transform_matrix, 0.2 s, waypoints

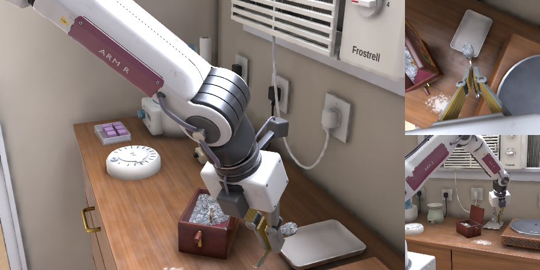R 682 -184 92, 41 16 -90, 57 -81 12, 6. Camera 374 -711 527, 32 86 -40, 94 -35 0
matrix: 0.710 0.569 0.414 0.682 0.558 -0.814 0.162 -0.184 0.429 0.116 -0.896 0.092; gripper: 0.006

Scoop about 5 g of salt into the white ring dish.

matrix: 0.664 0.606 0.437 0.724 0.596 -0.783 0.180 -0.180 0.451 0.140 -0.881 0.076; gripper: 0.004
